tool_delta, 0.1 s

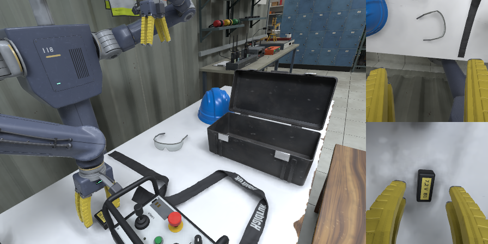R -292 491 383, -9 99 -11, -62 -14 -77, 67. L -116 65 857, 0 100 0, -46 0 -89, 110. Camera 536, -4 46 89, 100 8 0

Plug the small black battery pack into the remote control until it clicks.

R500498516500500500484 L500500500500500500501
